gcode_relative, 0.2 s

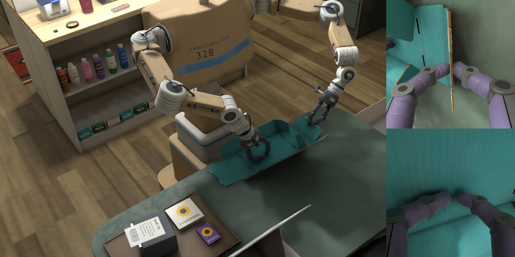R 440 -51 16, 12 43 -89, 6 90 44, 5, tips 0 -8 141, 0 14 147. L 442 202 44, -5 -67 -74, 6 74 -67, 0, tips 0 9 146, 0 -7 147. Base. Camera 1370 -875 1196, -67 38 -64, 56 83 -9

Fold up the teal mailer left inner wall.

T1 G91 G1 X0.0 Y0.0 Z0.0 A0.0 B0.0 C0.0 S46.5
T1 M100 (thumb) 0.0 0.1 0.9
T2 G91 G1 X-0.7 Y-5.1 Z16.2 A4.5 B-0.6 C0.0 S0.0
T2 M100 (thumb) 0.0 -11.1 -6.7
T2 M100 (index) 0.0 14.8 -9.8
